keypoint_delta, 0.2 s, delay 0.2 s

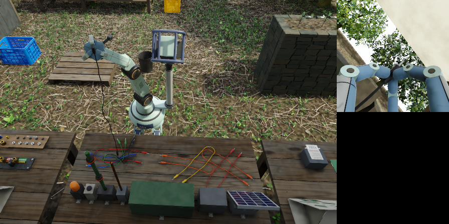R -306 496 796, 25 -51 -83, -90 -45 0, 8, tips 0 -14 132, 8 4 129, -11 6 132. Base. Camera 1359, 0 74 67, 100 0 0

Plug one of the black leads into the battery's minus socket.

R500475496491496501506503501t500505496i503501503m507493493 B500500500
